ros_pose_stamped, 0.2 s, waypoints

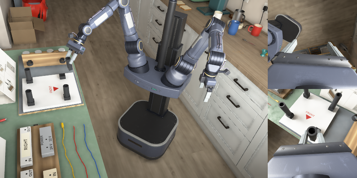R 526 -407 995, 66 -8 -74, -6 -100 6, 31. L 355 416 1037, 0 0 -100, 87 50 0, 110. Base. Camera 1496 555 1879, -70 -35 -63, -51 86 9
right_pose: {position: {x: 0.5259, y: -0.4070, z: 0.9951}, orientation: {x: 0.934, y: -0.019, z: 0.356, w: 0.037}}
right_gripper: {position: 0.0308}
left_pose: {position: {x: 0.3550, y: 0.4163, z: 1.0365}, orientation: {x: 0.501, y: 0.866, z: -0.001, w: 0.002}}
left_gripper: {position: 0.1100}
base: {forward: 0.0000, left: 0.0000, turn_left: 0.000}

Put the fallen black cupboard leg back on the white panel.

right_pose: {position: {x: 0.5442, y: -0.4240, z: 0.9887}, orientation: {x: 0.910, y: -0.079, z: 0.404, w: 0.047}}
right_gripper: {position: 0.0003}
left_pose: {position: {x: 0.3550, y: 0.4164, z: 1.0366}, orientation: {x: 0.501, y: 0.866, z: -0.001, w: 0.001}}
